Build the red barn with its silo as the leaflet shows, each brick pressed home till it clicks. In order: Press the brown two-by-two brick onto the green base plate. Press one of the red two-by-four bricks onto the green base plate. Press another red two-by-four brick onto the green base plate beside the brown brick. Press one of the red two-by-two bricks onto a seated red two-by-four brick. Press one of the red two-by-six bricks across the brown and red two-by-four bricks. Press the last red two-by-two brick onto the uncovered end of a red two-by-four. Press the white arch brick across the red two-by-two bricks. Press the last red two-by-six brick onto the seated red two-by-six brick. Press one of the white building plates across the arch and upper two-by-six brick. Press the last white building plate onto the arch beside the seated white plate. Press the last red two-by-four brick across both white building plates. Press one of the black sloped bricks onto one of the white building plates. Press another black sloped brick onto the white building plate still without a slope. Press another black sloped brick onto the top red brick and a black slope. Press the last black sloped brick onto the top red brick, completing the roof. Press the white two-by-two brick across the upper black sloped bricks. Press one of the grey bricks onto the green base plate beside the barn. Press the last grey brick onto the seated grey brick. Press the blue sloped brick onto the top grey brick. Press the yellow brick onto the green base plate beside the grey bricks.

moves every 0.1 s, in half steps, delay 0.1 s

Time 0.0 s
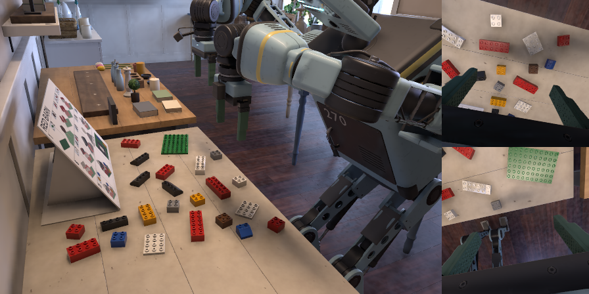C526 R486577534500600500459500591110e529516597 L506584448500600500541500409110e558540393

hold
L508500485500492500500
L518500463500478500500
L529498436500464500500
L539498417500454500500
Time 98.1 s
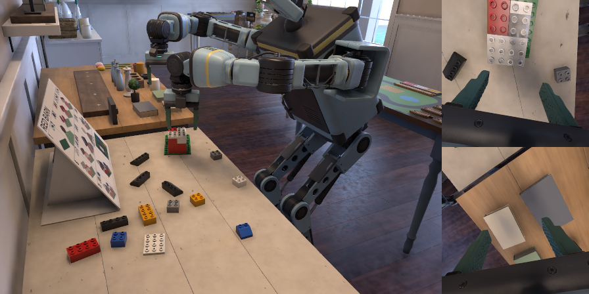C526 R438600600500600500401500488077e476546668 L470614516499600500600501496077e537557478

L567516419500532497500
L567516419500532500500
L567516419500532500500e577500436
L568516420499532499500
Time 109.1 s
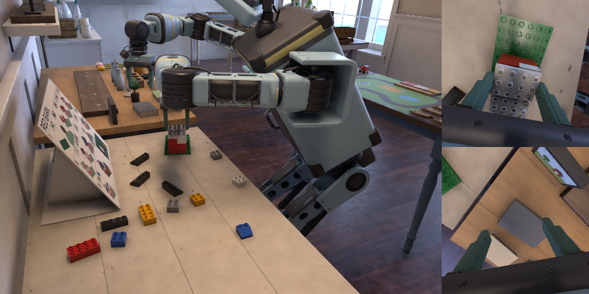C526 R420600588500600500402500519077e476546641 L461623538499600500599501512063e473562463

L501510499
L500510500
hold
hold
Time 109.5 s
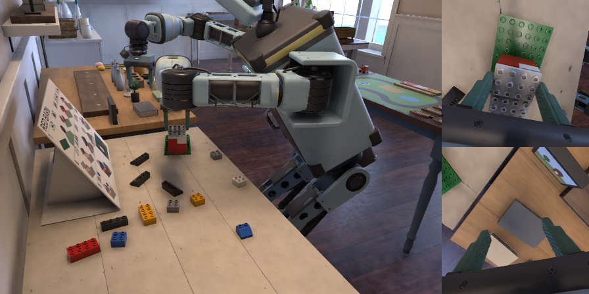C526 R420600588500600500402500519077e476546641 L461623538499600500599501512063e474563463

L500522500
L500534500
L500538500
L500534500
L500524500e500504500
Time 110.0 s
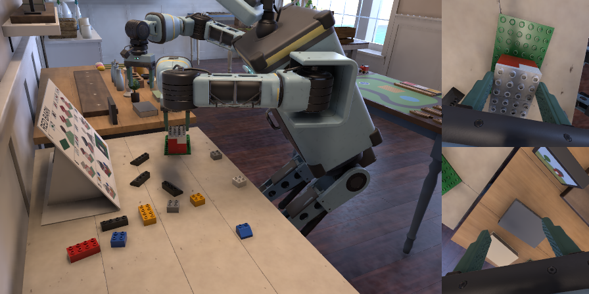C526 R421600588500600500402500519077e476546641 L461624538499600500599501512063e474563463

L500512500
L500510500
hold
hold
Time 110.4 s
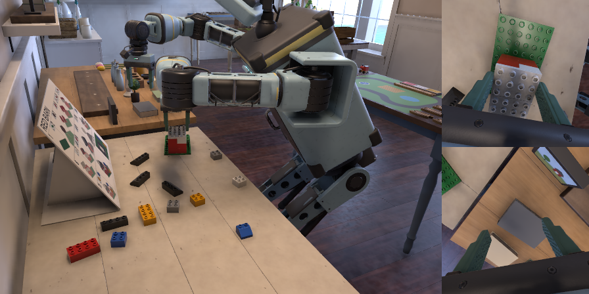C526 R420600588500600500402500519077e476546641 L461624538499600500599501512063e473562463

hold
L500510500500500500514
hold
hold
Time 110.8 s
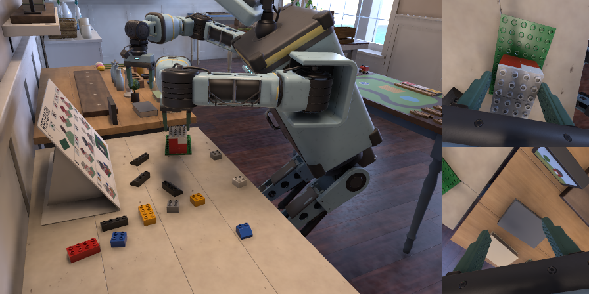C526 R420600588500600500402500519077e476546641 L460624538499600500599501512076e473562463

hold
L500496500
L499474493500502500500
L497456479500504500500
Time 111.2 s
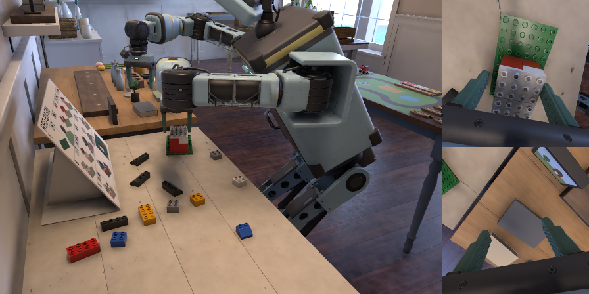C526 R420600588500600500402500519077e476546641 L461625538499600500599501512077e473563463

L493460447500510500500
L490478417500516500500
L488494400500522500500
L487504393499524499477
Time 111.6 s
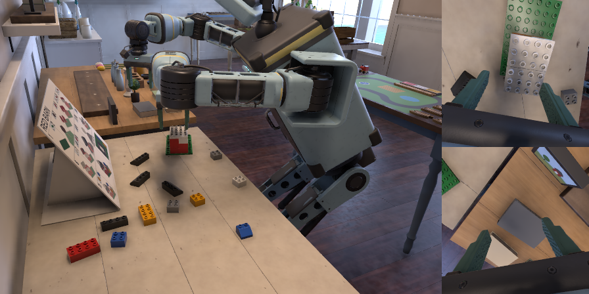C526 R420600588500600500402500519077e476546641 L459618525499600501600501503077e475559452

L488508390499522499500
L487510393500522500500
L487510393500522500500
L489508392499522499500e544498417
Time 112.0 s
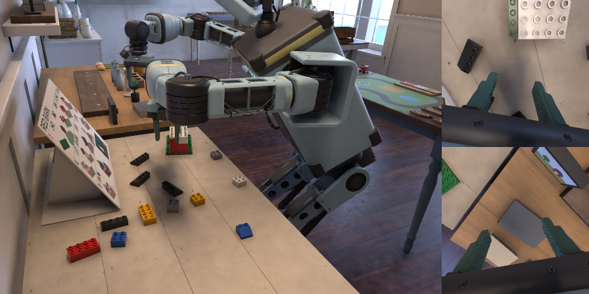C526 R420600588500600500402500519077e476546641 L457619502499600501599501485054e481560431

L489508392499524499500
L486508392500524500500
L486510392499522501500
L487510393499522501500
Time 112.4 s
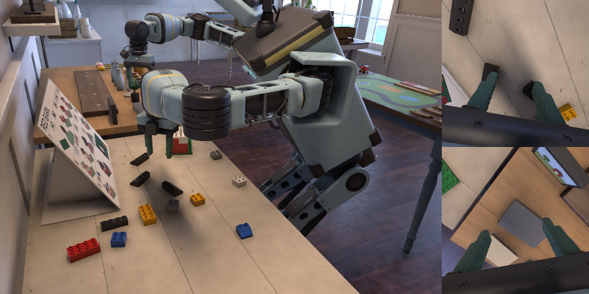C526 R420600588500600500402500519077e476546641 L454621478499600501595501468054e491561414

L487508393499522499500
L486508392499524499500e554498452
L486508392499524501500
L483508391499524501500
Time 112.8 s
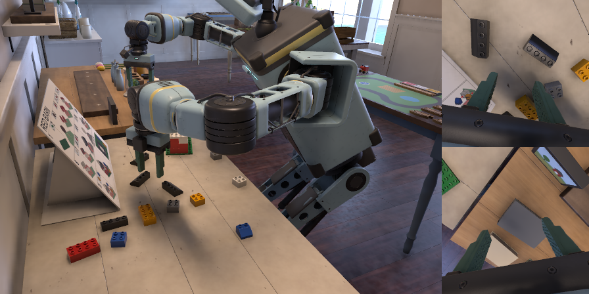C526 R420600588500600500402500519077e476546641 L451623455500600500588500453054e503562402

L477510394500522500500
L469508396500524500500
L462510397499524501500
L454510401499524501500
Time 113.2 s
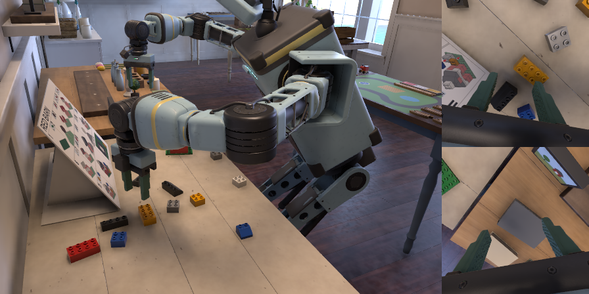C526 R420600588500600500402500519077e476546641 L446625432500600501579501438054e512563395

L447508405499524501500
L441508410499524501500e474498516
L435508416497524500500
L434506420497522500500
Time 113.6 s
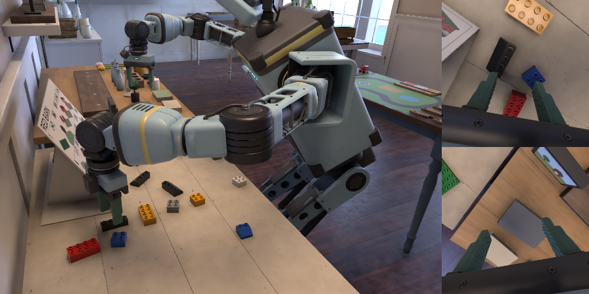C526 R420600588500600500402500519077e476546641 L435627412500600501567501426054e511564396

L444504435499518501500
L460506453499514501500
L479502476
L492500494
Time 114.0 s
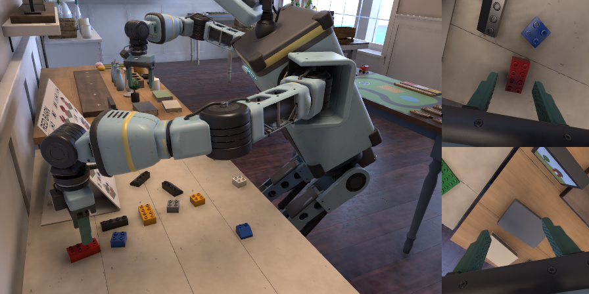C526 R420600588500600500402500519077e476546641 L425628399500600500557500418054e501565403

hold
hold
hold
hold
hold
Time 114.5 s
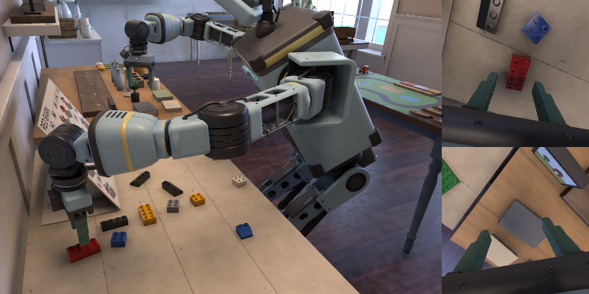C526 R420600588500600500402500519077e476546641 L424628399500600500557500418054e500565404

L501500501
hold
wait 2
L500518497
L502536493
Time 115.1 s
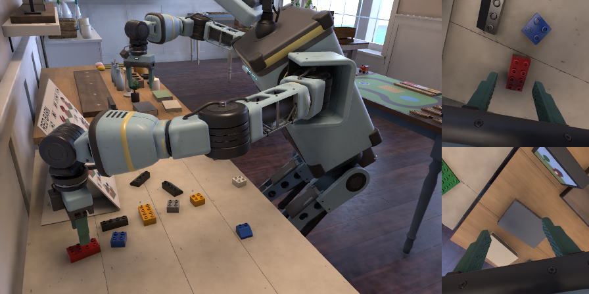C526 R420600588500600500402500519077e476546641 L424628399500600500557500418054e501565404

L502544493
L500540497
L500530500
L500520500
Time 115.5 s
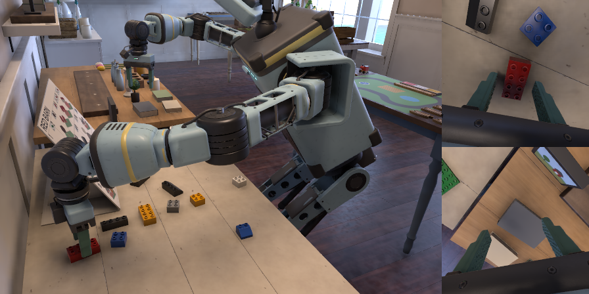C526 R420600588500600500402500519077e476546641 L425636398500600500557500418054e500569405

hold
hold
L500500500
L500500500500500500460
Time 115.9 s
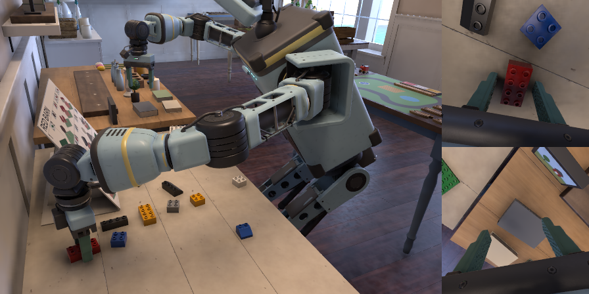C526 R420600588500600500402500519077e476546641 L425639398500600500557500418054e500570405

L500500500500500500460
L500500500500500500460
L500500500500500500469
hold
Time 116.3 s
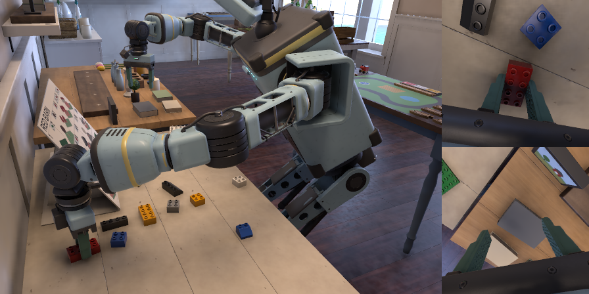C526 R420600588500600500402500519077e476546641 L425639398500600500557500418031e500570405

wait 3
L505474506500494500500
L512450516500488500500
L530446540500474500500
L550460565501458499500
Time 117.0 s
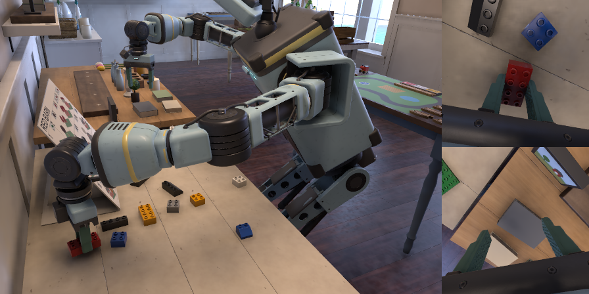C526 R420600588500600500402500519077e476546641 L426634400499600500561500421031e502568403

L561474580501448499500
L562484584503444500500
L560488588503442500500e526486482
L556486592501442499500
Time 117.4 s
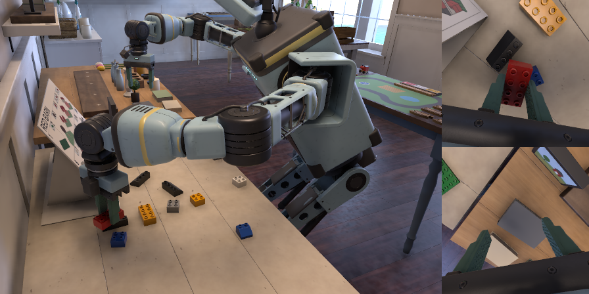C526 R420600588500600500402500519077e476546641 L437627415499600499584500446031e511564396

L548486599501440499500
L541488600501440499500
L531488604501442499500
L524488605501442499500
